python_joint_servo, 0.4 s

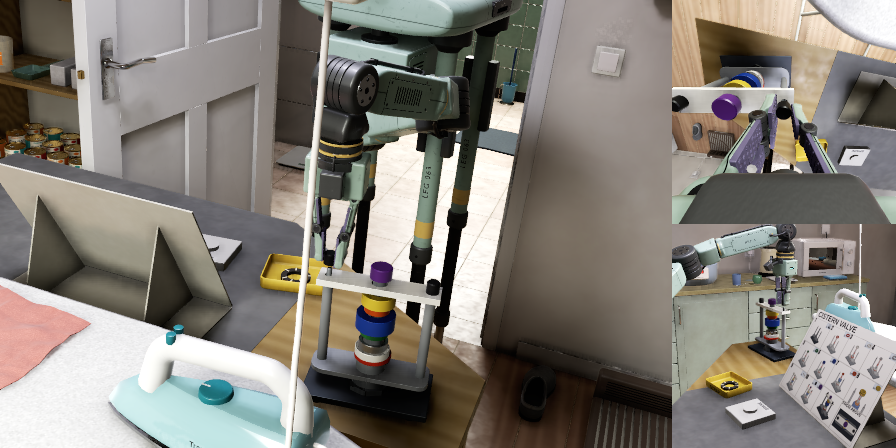R joints -59 114 85 62 -110 -105 -25, 770 254 234, 0 0 -100, 32 -95 0, 17. Torso joints 585. Camera 1670 732 760, -80 -42 -43, -50 86 8
arm.servo_j([-1.028, 1.996, 1.490, 1.082, -1.920, -1.836, -0.440])
arm.gripper.move(0.017)
torso.move(0.585)

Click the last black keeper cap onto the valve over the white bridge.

arm.servo_j([-1.041, 1.980, 1.490, 1.113, -1.911, -1.819, -0.453])
arm.gripper.move(0.008)
